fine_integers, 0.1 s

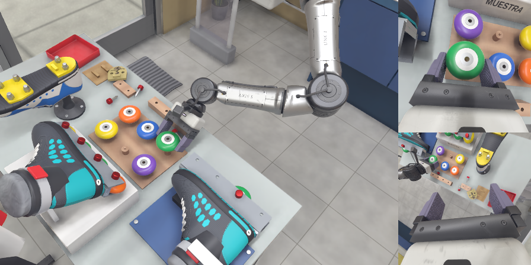R 485 -193 392, 54 43 -72, 56 -82 -7, 94. L 584 206 54, 77 -1 -64, -1 -100 0, 69. Camera 988 645 865, -47 -39 -79, -69 72 6
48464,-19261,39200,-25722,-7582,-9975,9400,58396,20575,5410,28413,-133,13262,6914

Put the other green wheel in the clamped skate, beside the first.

48480,-19234,39187,-25721,-7581,-9973,9400,56448,22912,7887,28437,-130,13248,5921
